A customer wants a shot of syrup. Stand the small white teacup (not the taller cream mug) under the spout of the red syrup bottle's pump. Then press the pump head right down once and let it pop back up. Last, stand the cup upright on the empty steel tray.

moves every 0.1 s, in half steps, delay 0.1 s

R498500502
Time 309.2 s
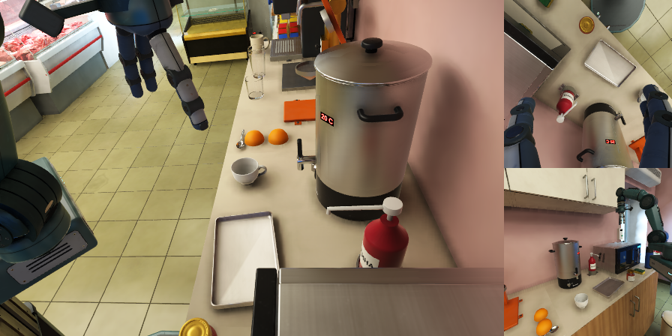C538 R473537330500600500436500577106t500437622i510562623m490562623e424511330

R497508512
R496522526502502496500
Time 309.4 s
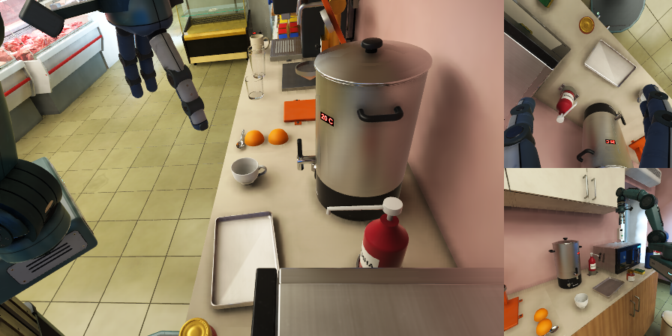C538 R473538331500600500436500577106t500437622i510562623m490562623e424511330

R493540545504504494500
R492554561506506494500
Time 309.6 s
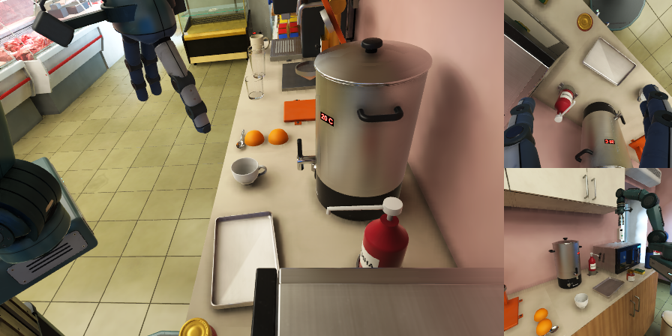C538 R473541334502600501437500577106t500437622i510562623m490562623e422511330

R491562571507508491500
R491566575507508489500
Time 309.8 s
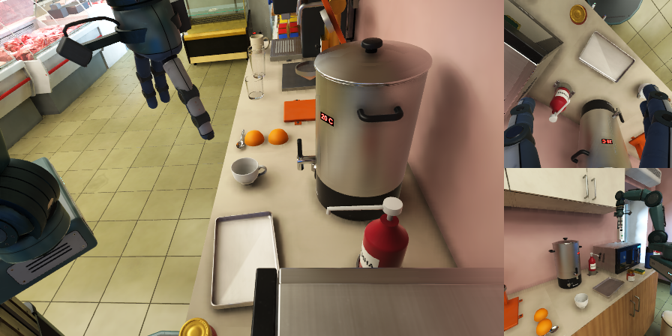C538 R472548341504600503439500579106t500437622i510562623m490562623e417510331

R491568575507508491500
R493570575507508491500
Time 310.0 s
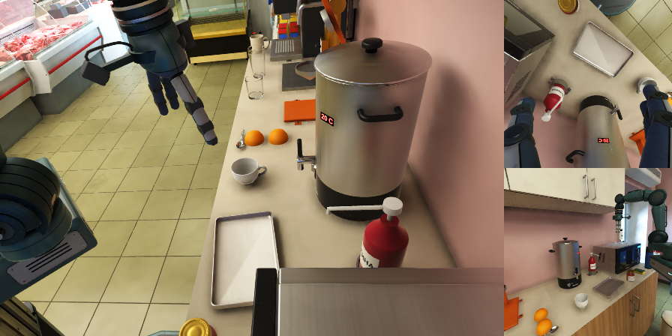C538 R472555350508600505441501581106t500437622i510562623m490562623e413509331

R493570577507506489500
R491568577507506489500
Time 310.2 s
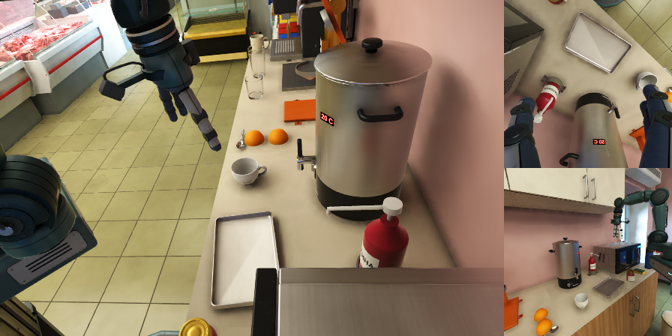C538 R471563358512599507444501583106t500437622i510562623m490562623e411509332

R491568575507508491500
R493570575507508491500
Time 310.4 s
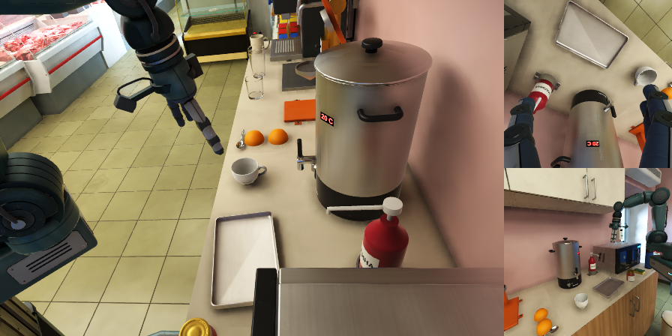C538 R470571366516598509446501584106t500437622i510562623m490562623e411509333

R493570575507506489500
R493568575507506489500
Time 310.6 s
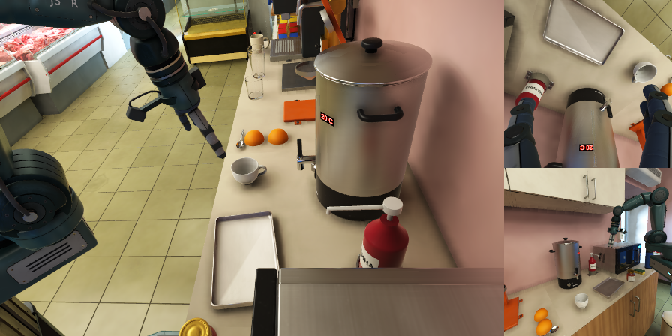C538 R470579375519597511448500586106t500437622i510562623m490562623e412509336

R491568575507508489500
R491570575505508490500
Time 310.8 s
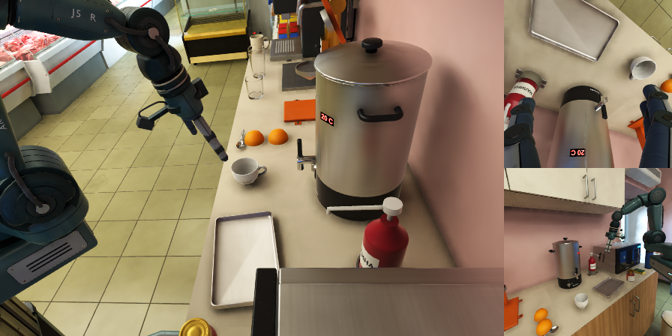C538 R469587383523596513451500587106t500437622i510562623m490562623e415509340

R493570575505508490500
R493568575507508489500
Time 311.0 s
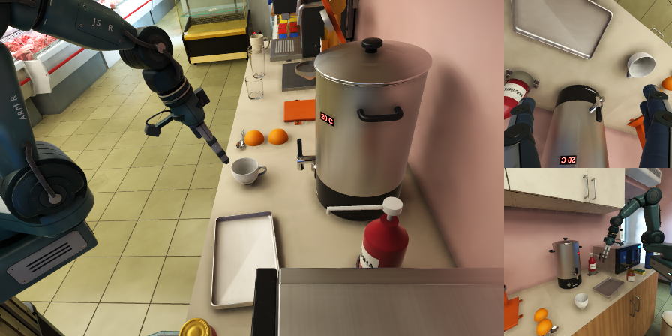C538 R468595391527595514453501588106t500437622i510562623m490562623e419509346

R493568575507508489500
R491568575505508490500e534526588
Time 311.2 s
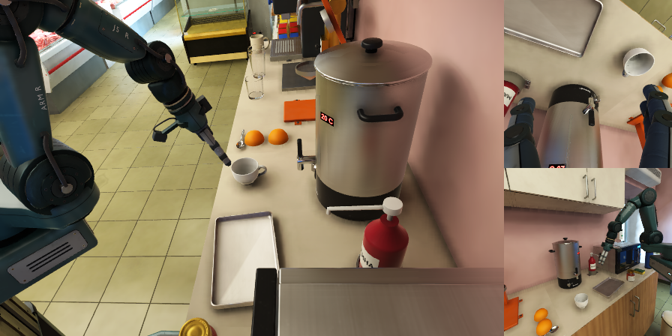C538 R468602400532594515456500590106t500437622i510562623m490562623e423511354

R491568575505508490500
R491568571507508487500
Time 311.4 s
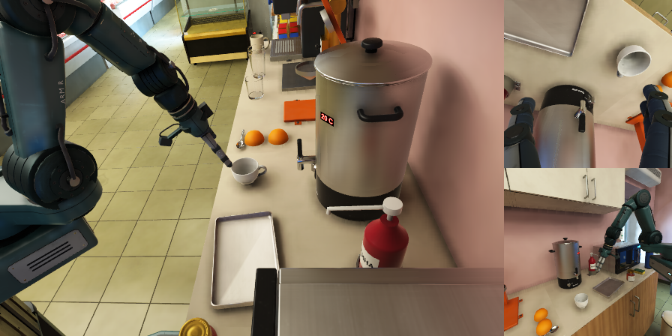C538 R467610408535592515458501591106t500437622i510562623m490562623e426513365

R491568573507508487500
R493568573507508489500
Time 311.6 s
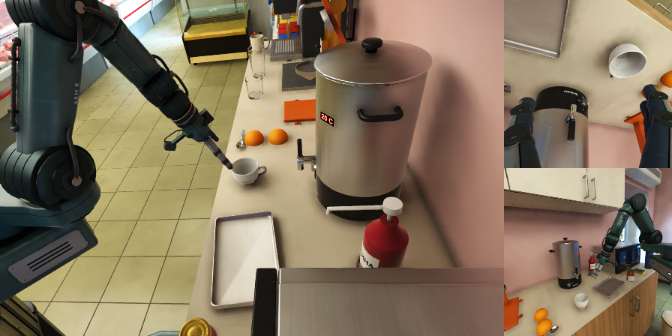C538 R466618416540590516461501592106t500437622i510562623m490562623e429519374

R497566570505508490500
R497560568505508488500
